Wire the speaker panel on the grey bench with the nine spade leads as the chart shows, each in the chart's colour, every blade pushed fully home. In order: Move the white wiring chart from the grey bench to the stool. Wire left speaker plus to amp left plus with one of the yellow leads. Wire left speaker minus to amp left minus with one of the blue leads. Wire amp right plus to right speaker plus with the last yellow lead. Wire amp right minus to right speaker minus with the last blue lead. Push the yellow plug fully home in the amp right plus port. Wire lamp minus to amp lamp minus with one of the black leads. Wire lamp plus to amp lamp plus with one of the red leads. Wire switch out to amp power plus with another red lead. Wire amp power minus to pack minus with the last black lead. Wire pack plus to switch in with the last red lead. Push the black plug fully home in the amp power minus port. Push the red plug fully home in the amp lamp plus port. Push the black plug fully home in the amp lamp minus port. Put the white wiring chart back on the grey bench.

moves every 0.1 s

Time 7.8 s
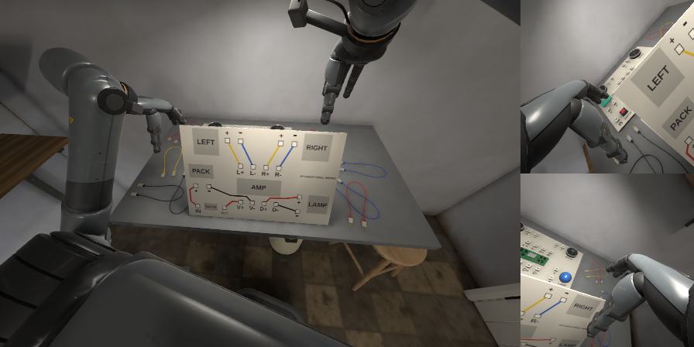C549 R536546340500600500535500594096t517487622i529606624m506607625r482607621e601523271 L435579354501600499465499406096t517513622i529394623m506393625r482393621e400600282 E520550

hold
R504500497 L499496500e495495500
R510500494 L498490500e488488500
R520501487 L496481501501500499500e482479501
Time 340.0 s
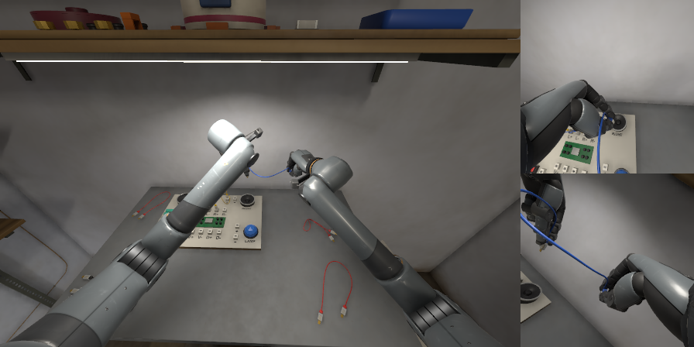C535 R530592383488587548479450584000t517538623i524554626m506549623r486542556e586608276 L487592383537593507546488412000t513461623i524448625m506455563r486457556e433596297 E500536

B513501554
B511501543
R502499499 L502499499 B508501530
B504500517
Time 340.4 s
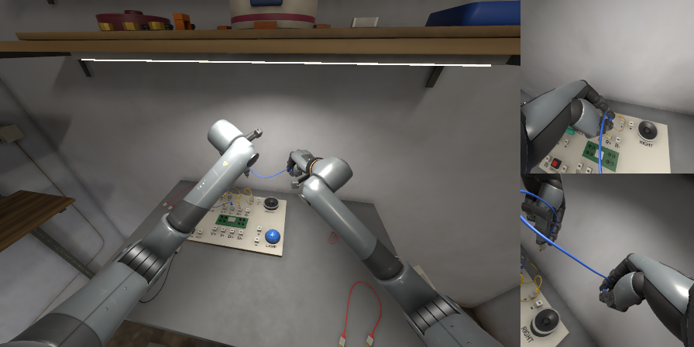C535 R530592383488587548479450584000t517538623i524554626m506549623r486542556e586608277 L487592383537593507546488412000t513461623i524448625m506455563r486457556e433596297 E500536

R503500498 L503499499
hold
R502499499
L500500500500501500500
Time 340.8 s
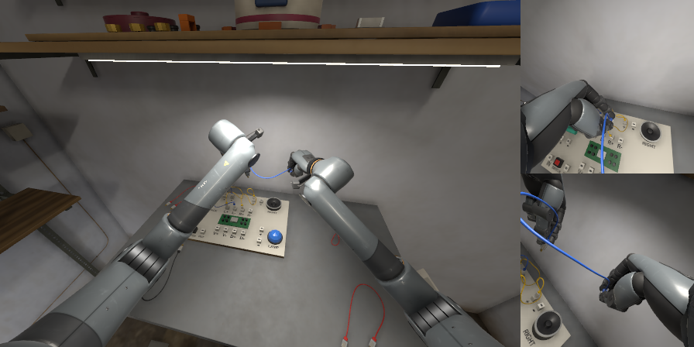C535 R530592383488587549479450584000t517538623i524554626m506549623r486542556e586608276 L488592383537593507546488412000t513461623i524448625m506455563r486457556e433596298 E500536

R499500501
L499500501500500500500
hold
hold
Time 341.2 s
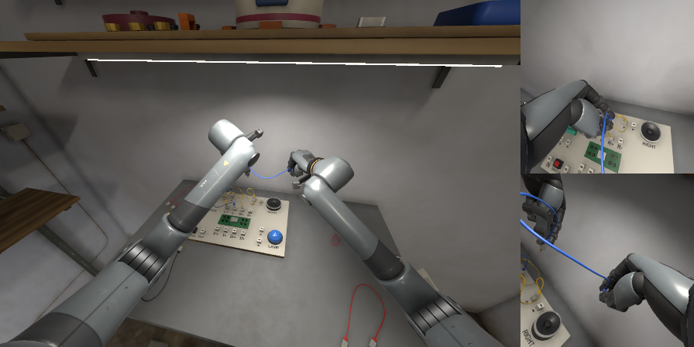C535 R530592383488587548479450584000t517538623i524554626m506549623r486542556e587608276 L488592383537593507546488412000t513461623i524448625m506455563r486457556e434596298 E500536

hold
hold
R500507500 L500507500
R501516500 L500516500
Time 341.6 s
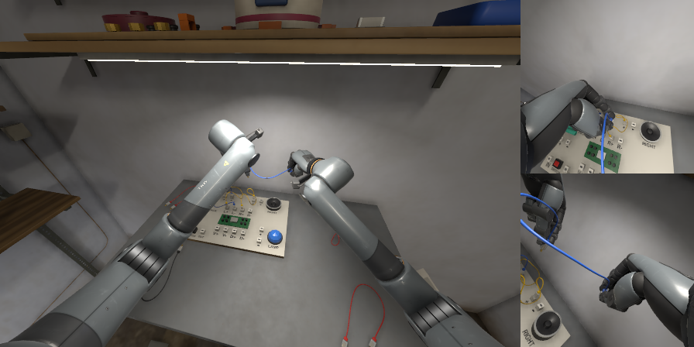C535 R530593383488587549479450584000t517538623i524554626m506549623r486542556e586608275 L488592383537593507546488412000t513461623i524448625m506455563r486457556e433596298 E500536

R502527499 L501529499
R502536499500501500500 L501540499
R502542500 L501551499
R501543500 L501556500
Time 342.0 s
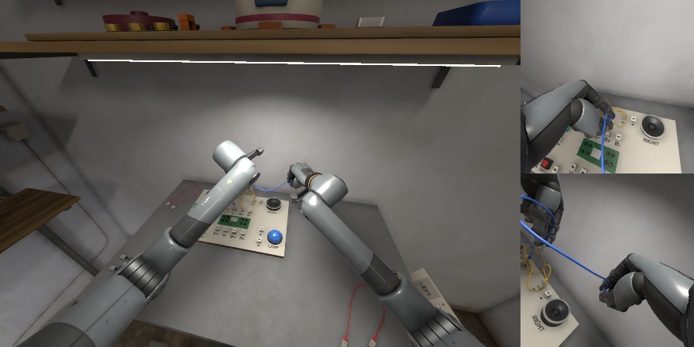C535 R531608383488587548480450584000t517538623i524554626m506549623r486542556e585613269 L488609383537593507545488412000t512461623i524448625m506455563r486457556e432603292 E500536

R501536499 L502554500e495516484
R501527499 L501547499
R500517500 L500536499
R500510500m500500499 L500527499
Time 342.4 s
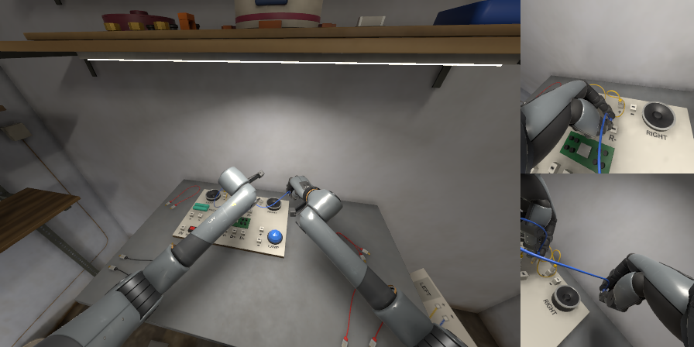C535 R531619382488587548480450584000t517538623i524554626m506549623r486542556e583616264 L489628383537593507546488412000t512461623i524448625m506455563r486457556e431609286 E500536

R500505500 L500517500
L500510500
L500504500
hold
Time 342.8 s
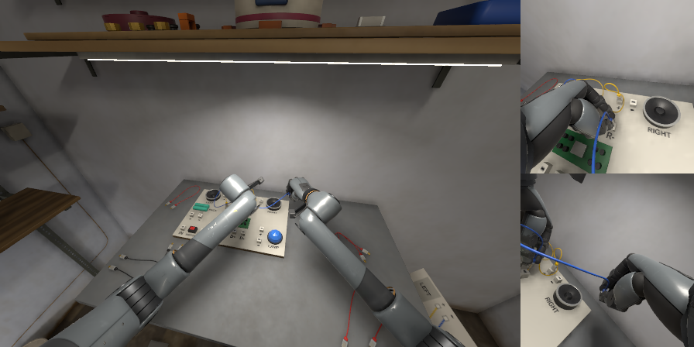C535 R531621382488587548480450584000t517538623i524554626m506549622r486542556e583617263 L489635383537593507546488412000t512461623i524448625m506455563r486457556e431610285 E500536

L500500500
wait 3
L499501499499499499500
L499502499498497499500
L499502499497495499500
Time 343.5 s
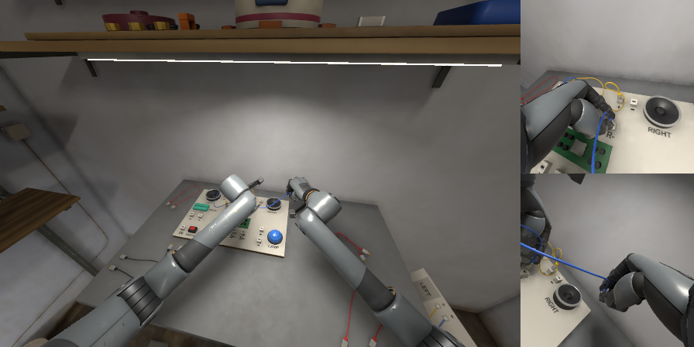C535 R531621382488587548480450584000t517538623i524554626m506549622r486542556e583617263 L489635383538592506547487412000t512461623i524448625m506455563r486457556e432610284 E500536

L499502499497495498500
L499503499498497499500
L499503499
L500502500
